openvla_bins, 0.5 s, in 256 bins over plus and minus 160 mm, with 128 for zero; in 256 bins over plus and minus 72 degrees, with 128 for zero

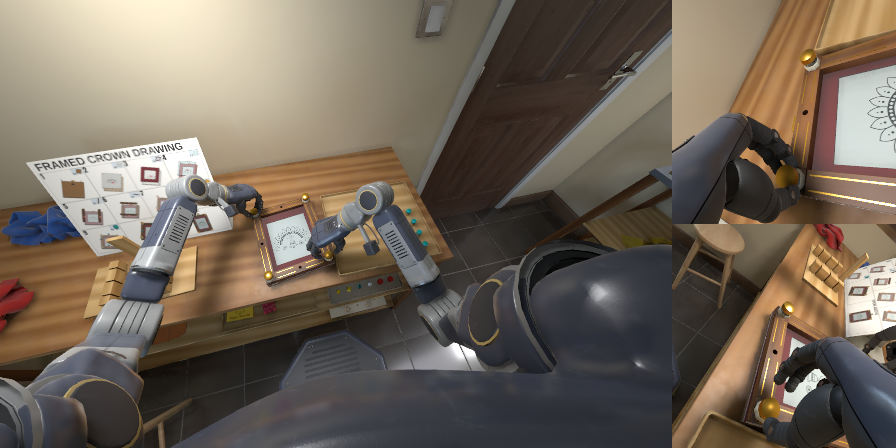R -24 81 648, 0 53 85, -99 14 -9, 35, tips 15 22 124, 24 72 125, 6 72 125, -10 41 65, -21 39 59. L -278 -42 757, 0 53 84, -57 70 -44, 15, tips 14 -32 124, 24 -61 125, 5 -63 125, -10 -43 56, -22 -42 51. Base. Head -13 57. Camera 1467, 0 -54 -84

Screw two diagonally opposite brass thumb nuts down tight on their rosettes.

128 126 125 128 109 98 92 128 128 128 128 128 128 128 128 128 128 127 128 128 128 129 128 128 128 128 128 128 0 129 128 128 128 128 128 128 128 128 128 128 128 128 128 128 128 128 128 128 128
